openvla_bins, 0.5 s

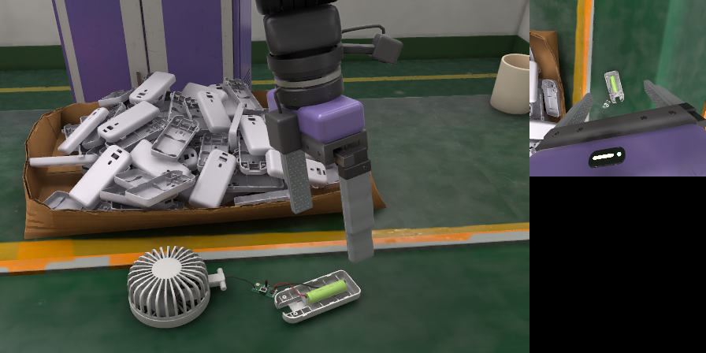R 68 49 556, 17 88 44, 42 34 -84, 110. Camera 471, 2 -82 -57

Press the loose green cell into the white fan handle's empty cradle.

123 109 120 116 137 115 255
